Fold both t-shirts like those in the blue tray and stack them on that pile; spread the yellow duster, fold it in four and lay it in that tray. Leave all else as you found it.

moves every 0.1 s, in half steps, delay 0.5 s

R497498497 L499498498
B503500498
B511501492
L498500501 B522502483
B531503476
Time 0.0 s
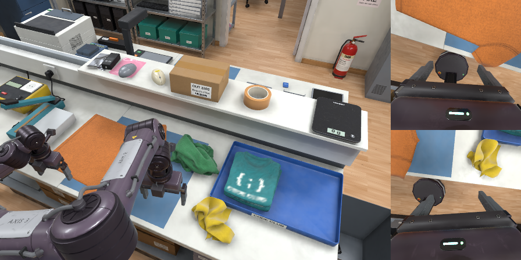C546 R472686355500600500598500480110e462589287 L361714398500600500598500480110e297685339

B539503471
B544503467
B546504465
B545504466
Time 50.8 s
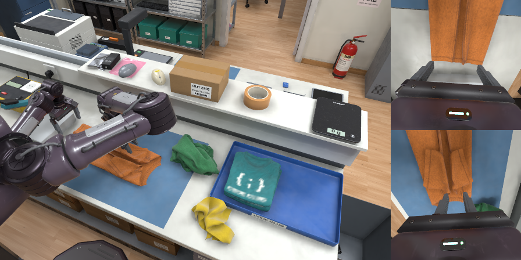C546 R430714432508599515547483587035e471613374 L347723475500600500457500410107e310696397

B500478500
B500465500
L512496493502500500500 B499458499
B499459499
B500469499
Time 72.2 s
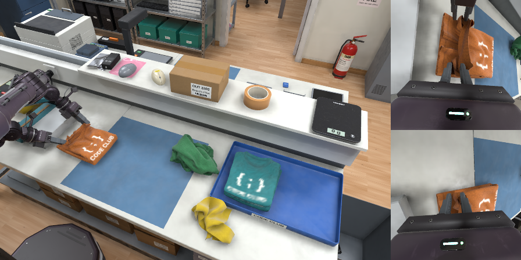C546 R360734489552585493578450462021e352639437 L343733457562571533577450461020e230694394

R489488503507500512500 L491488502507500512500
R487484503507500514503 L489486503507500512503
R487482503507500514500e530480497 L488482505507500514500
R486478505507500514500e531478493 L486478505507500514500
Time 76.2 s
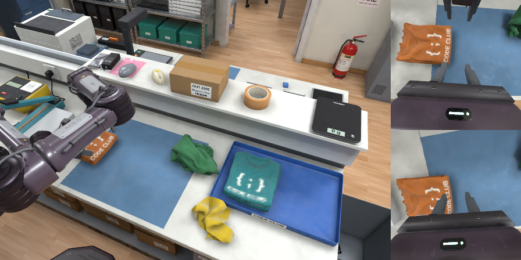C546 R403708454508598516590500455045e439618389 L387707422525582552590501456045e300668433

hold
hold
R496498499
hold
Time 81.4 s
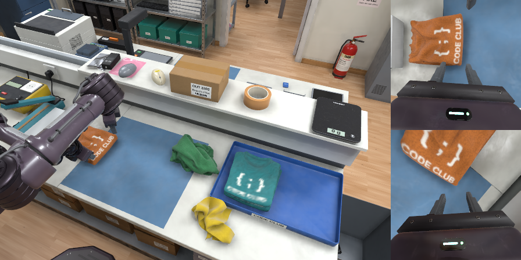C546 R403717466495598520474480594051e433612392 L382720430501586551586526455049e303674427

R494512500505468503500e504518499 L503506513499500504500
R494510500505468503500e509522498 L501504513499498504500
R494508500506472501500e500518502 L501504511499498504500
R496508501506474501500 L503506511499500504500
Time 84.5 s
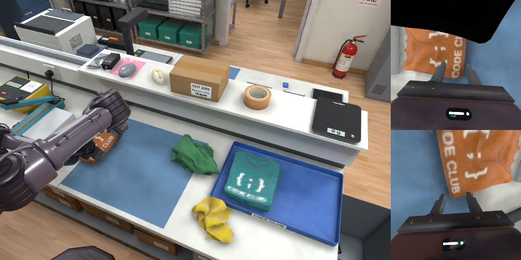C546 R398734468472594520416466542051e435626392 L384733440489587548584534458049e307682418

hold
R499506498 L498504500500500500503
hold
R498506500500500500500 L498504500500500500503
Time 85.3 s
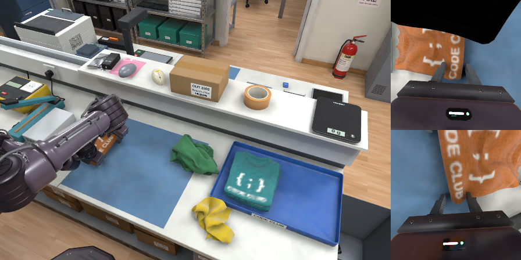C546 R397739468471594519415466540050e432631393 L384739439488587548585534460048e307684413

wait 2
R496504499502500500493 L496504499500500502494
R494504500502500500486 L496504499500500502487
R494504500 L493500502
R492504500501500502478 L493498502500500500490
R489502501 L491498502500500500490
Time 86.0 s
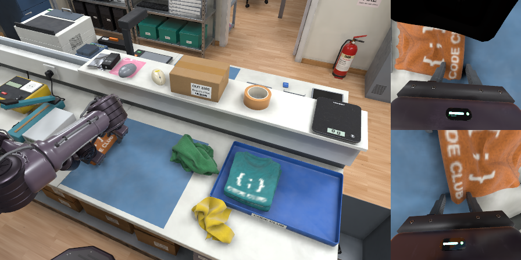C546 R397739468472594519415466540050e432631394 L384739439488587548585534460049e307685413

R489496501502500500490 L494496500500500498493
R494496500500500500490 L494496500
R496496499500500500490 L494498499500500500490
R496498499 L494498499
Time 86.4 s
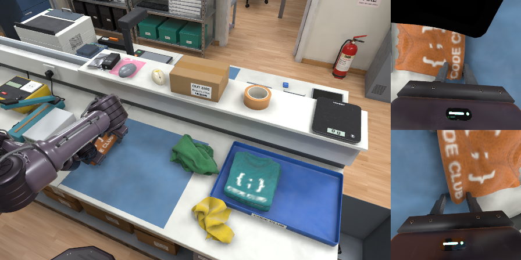C546 R397740468472594519415467540042e432631394 L383739439488587547585534459036e306685413

R496498501500500500496 L494498500500500500490
R494498500 L494498500500500500492
R494500500500500500495 L494498500500500500493
R494500500500500498495 L494498500500500500495
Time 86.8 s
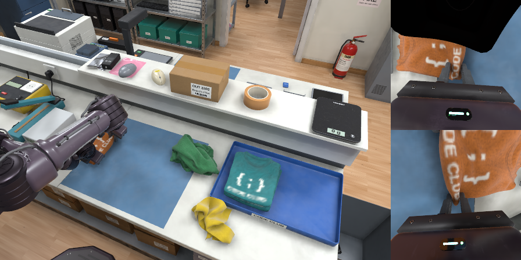C546 R396740469471594519415466540019e431631394 L382739440488587547585534459026e305685414

L494500500
R496500499500500500500
hold
R498502500
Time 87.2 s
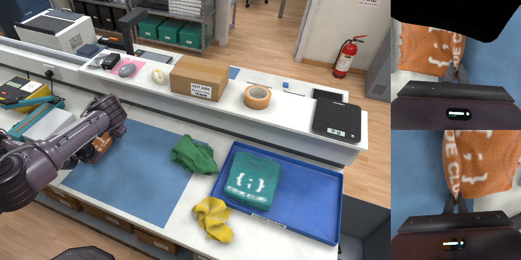C546 R395739469471594519415465540009e431631394 L382739440488587547585534459010e304685414

hold
hold
hold
hold
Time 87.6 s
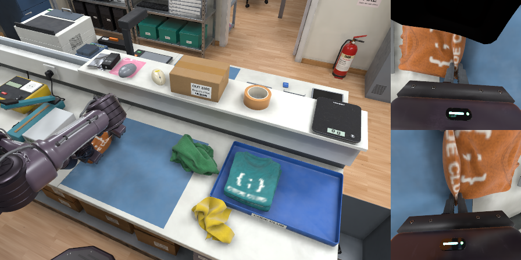C546 R394739470471594519415466540008e430631394 L381738441488587547585534459008e304685415

R496488501 L496486501502500500500
R493474502 L491472502
R491462504 L489460503502502499500
R487454503 L486454505502502499500
R487448503 L487450503504502499500
R487450501 L487450503505502497500
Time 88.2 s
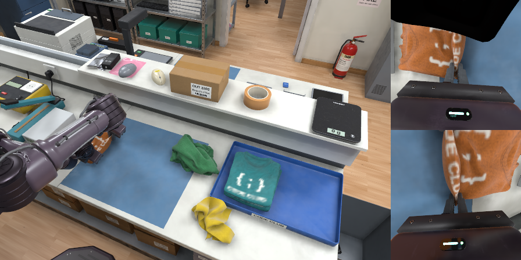C546 R394739470471594519415466540008e430631394 L381738441488587547585534459008e304685415

R485448502500500502500 L484448504505502497500
R483446504497500503500 L482446506506502500500
R481444501497500503500 L480442507506504500500
R479444501495500505500 L480442507506504500500
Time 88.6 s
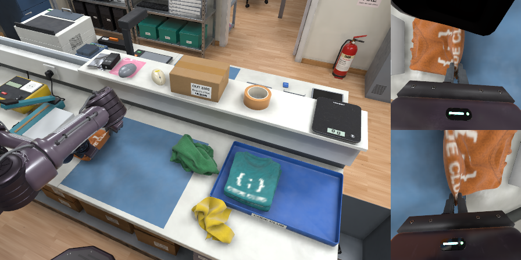C546 R392732471471594519415466540008e431626394 L379731442489586549585534459008e301681421

R481444501495500505500 L480446505508506500500
R482450499497500505500 L482450506508506500500
R484458500497500505500 L484458504506504500500
R488468499497500505500 L489468503504502501500
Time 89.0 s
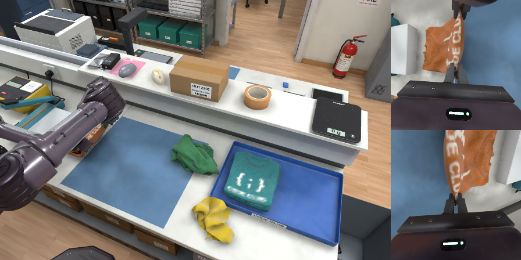C546 R389719472470594518416465541008e432620394 L375718443491584553584535459008e298674428

R494482499 L494482500
L498492500502500500500
hold
hold
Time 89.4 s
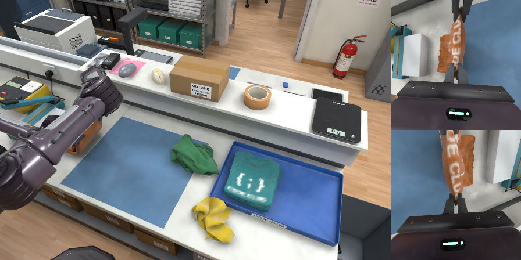C546 R385708473466593515417463542008e431615394 L371707445494581558583536457008e293667434

hold
hold
L499500496
hold
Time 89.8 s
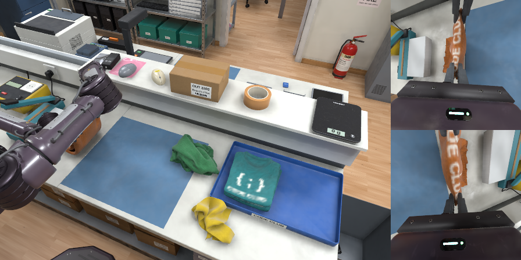C546 R384705473465593514418462542008e431613394 L370704446494580559582537457008e292665436

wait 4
R499494498 L501494496
R499482498e493488504 L501484496e499492496
R499466496e493470504 L499468498e497476495
R499454496e495460505 L499454498e499464498
R499450496e495460503 L499448498e500460500
R499450498e495460505 L499450498e500460498
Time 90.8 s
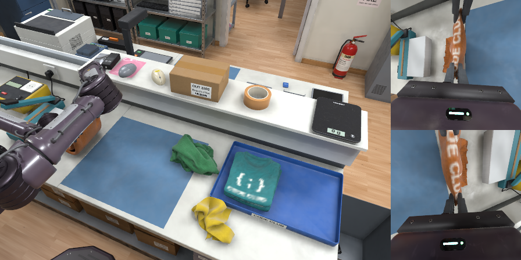C546 R384705473465593514418462542008e431613394 L370704445494580559582537457008e292665436

R500454498e493460504 L499456498e500460498
R500456498e493462504 L500458498e500462498
R499458498e495464505 L500458498e500464498
R499460496e495464505 L499458496e500464498
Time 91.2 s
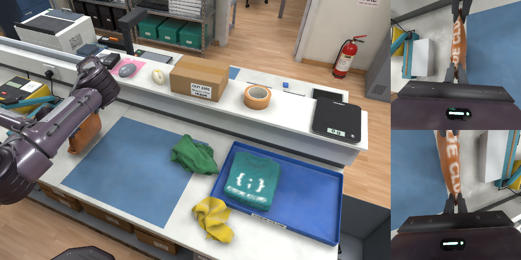C546 R384697473465593514418462542008e431607394 L370696445494580559582537457008e292659436

R499462496e495466505 L499460496e499464498
R501468496e492468506 L499468498e499466496
R499482496 L499484498e499480496
hold
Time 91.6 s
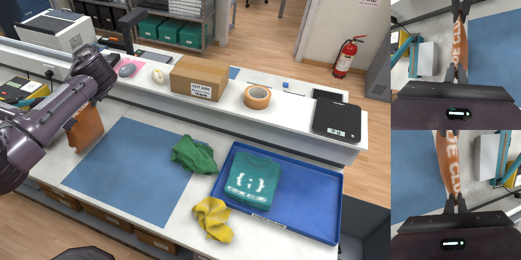C546 R384687473465593514418462542008e431597394 L370686446494580559582537457008e292650436

hold
R500498498
hold
hold
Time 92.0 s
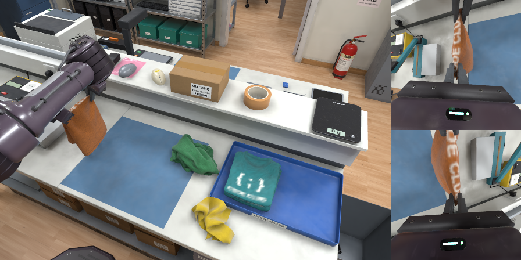C546 R384680473465593514418462542008e431589394 L370679445494580559582537457008e292641436

hold
hold
hold
hold
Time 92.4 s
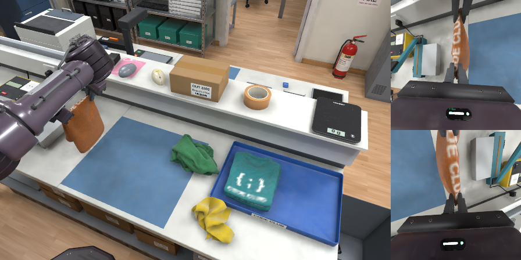C546 R384680473465593514418462542008e431588394 L370679446494580559582537457008e292640436

hold
hold
hold
hold
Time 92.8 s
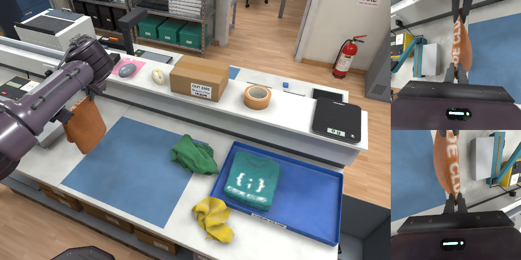C546 R384680473465593514418462542008e431588394 L370679445494580559582537457008e292640436

hold
hold
hold
hold
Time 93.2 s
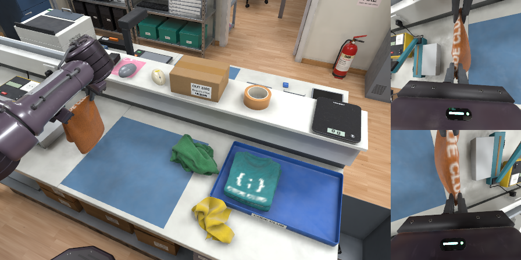C546 R384680473465593514418462542008e431588394 L370679445494580559582537457008e292640436

hold
hold
hold
hold
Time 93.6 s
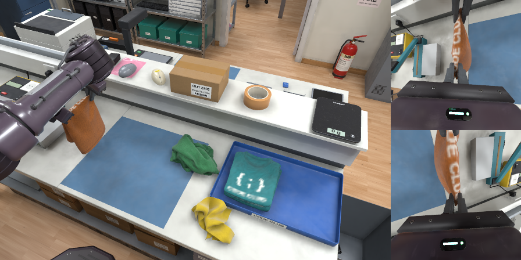C546 R384680473465593514418462542008e431588394 L370679445494580559582537457008e292640436

hold
Le496512491
Le487528480
Le481540470
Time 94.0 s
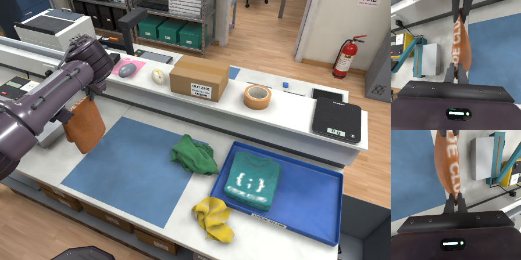C546 R384680473465593514418462542008e431588394 L370679445494580559582537457008e292640436

Le480542466
Le485540463
Le489538464
L501498496e491536463
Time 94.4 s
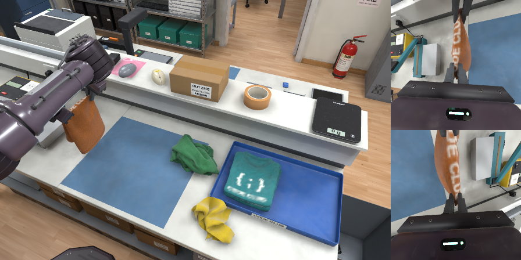C546 R384680473465593514418462542008e431588394 L370679445494580559582537457008e291641435

Le495534462
Le499532463
Le501532463
Le506530462
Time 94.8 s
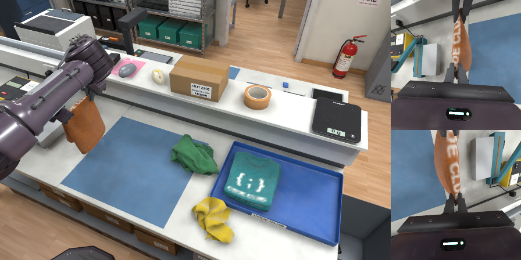C546 R384680473465593514418462542008e431588394 L370679445494580559582537457008e287649429

Le510528461
Le514526460
Le517524459
Le521522458
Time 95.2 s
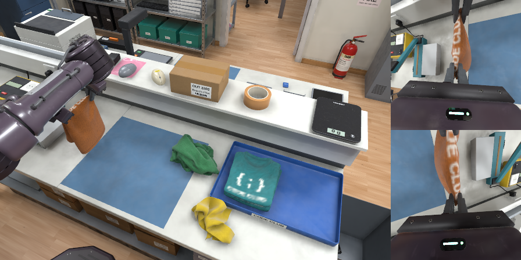C546 R384680473465593514418462542008e431588394 L370679445494580559582537457008e286656421

Le525520459
Le529518460
R500498498500504500500 L498498500500504500500e525514465
R505498497500510500500 L497498503500508500500e509508480
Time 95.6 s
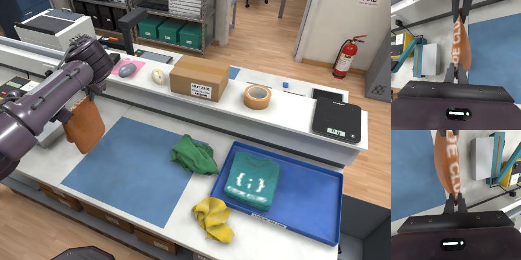C546 R384680473465593514418462542008e431588394 L370679445494580559582537457008e288662412

R507496496500514500500 L494496507500514502500e496504493
R509496496500518502500 L493496511498518501500
R511496497501522502500 L493496513498522501500
R513496497501526502500 L492496514499524504500
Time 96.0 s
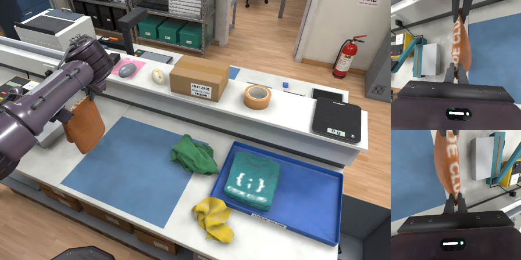C546 R384680473465593514418462543008e431588394 L370679445495580559582537457008e293667403

R515494498501528502500 L492496514501526504500
R516494496503528503500 L494494515501526504500
R514494495503526503500 L495494513503524505500
R513494497503526503500 L495494511505524505500
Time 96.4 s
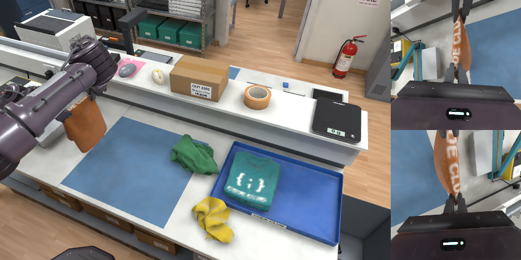C546 R385680473466592517422462550008e433588393 L369679447500581558578537449008e292669399

R513494497505526503500 L495494513506524508500
R512494495508524502500 L495492513506522508500
R510492492509524504500 L497492512508522508500
R509490490511526507500 L497490512510522509500
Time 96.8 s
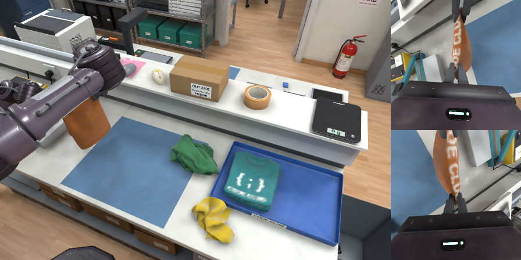C546 R389679473469591526435460564008e439590389 L368678451508581557565539435008e289669397

R510488486513526507500 L497490512510522509500
R508488484513524505500 L497490512510524509500
R508488484513524505500 L497490512512524509500
R506488483513526507500 L498488510513524507500
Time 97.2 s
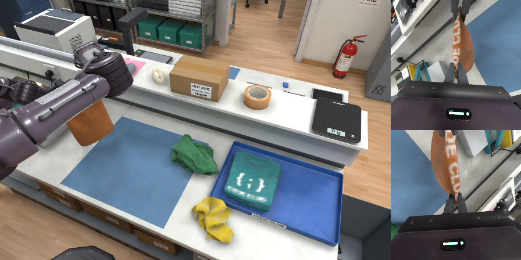C546 R392678472473589536451455575008e444591385 L367677454515580559549546425008e287669397

R506486483513526505500 L499486510511524507500
R507486481513526505500 L500486508509524506500
R507486481511526505500e511498482 L500486508509524506500
R509486482508524502500e506498491 L502486507509524504500
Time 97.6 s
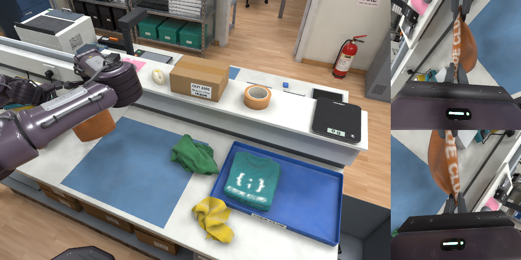C546 R394676470476585547466447578007e451593378 L367675457520577561534553422008e283668401

R507482479506524500500e503500495 L505484505509524504500e473466549
R506482477506528501500e503498497 L505480505507526504500e478466544
R506478475506530501500 L509476504507526504500e480470536
R507476473506528501500 L512474503505526503500e484476531
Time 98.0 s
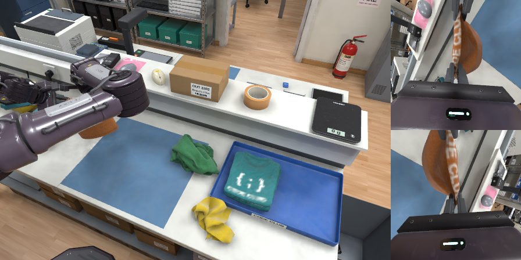C546 R396673466483579559484438577007e456596372 L367673460527573563516561423008e278664406

R507474471504528499500 L512474501506528501500e487472528
R507472471504528499500 L512472501506528501500e486470531
R505474474504526501500 L512474501504524501500e491476527
R504476476504524501500 L513476499502522500500
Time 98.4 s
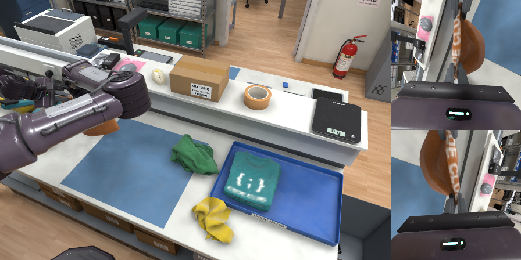C546 R398669462496575566503434575007e457595369 L368669462538569561497567426008e273658415

R504480476502520499500 L511478499502520500500
R503482480502516499500 L509480498502516500500
R502486486502512500500 L505486497502510500500
hold
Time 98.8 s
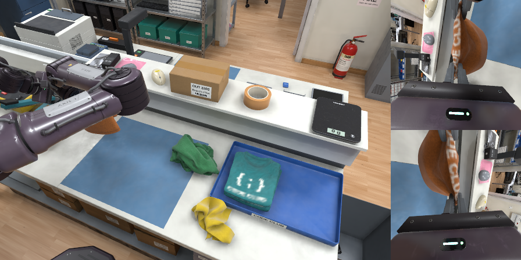C546 R400664456510572569518431570007e456593371 L371663463548568556482570431008e269652421

L501496496500502500500
hold
hold
hold
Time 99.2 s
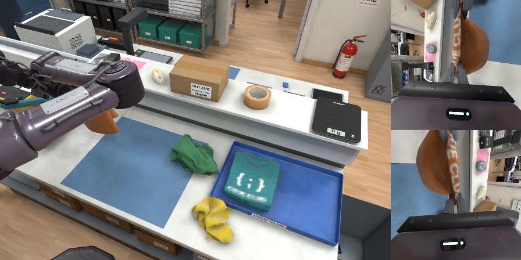C546 R401660452519571568527429566007e454591375 L373660463555567550473571435007e269649424

hold
hold
hold
hold
B500498500
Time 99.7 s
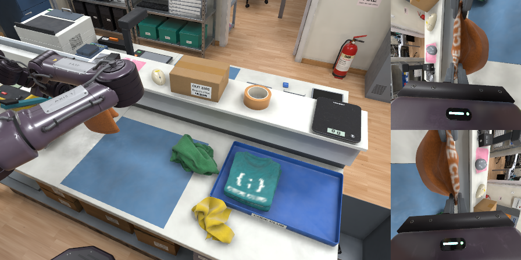C546 R401660452520571568528429565007e453591375 L374659463556567549471571435007e269649424

B500494500
B499489500
B498483500
B498477499
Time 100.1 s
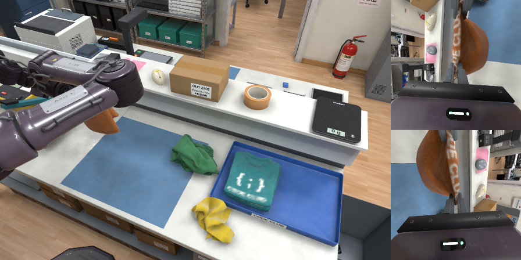C546 R401660452520571568528429565007e453591376 L374659463556567549472571435007e269649424

B498472499
R503498495 B498467499
B498462500
B497458500
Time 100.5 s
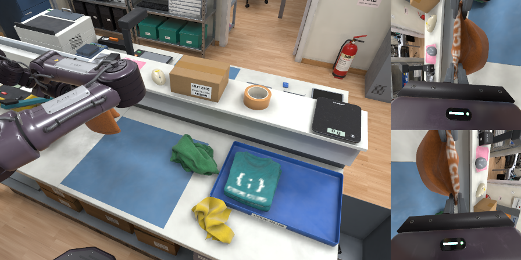C546 R403660451520571568528430565007e455591374 L376659462556567549472571435007e271649423

B496453499
B496449499
B496446499
B496443499
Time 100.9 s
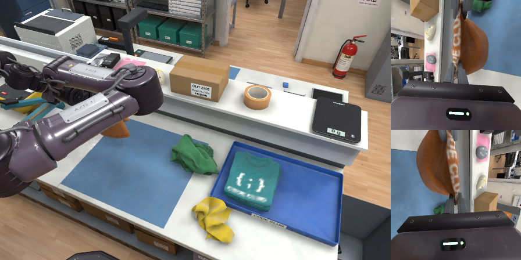C546 R416660444521571568528429565007e466591368 L388659455556567549471571435007e282649418

B496440499
B496438499
B495437499
B495435499
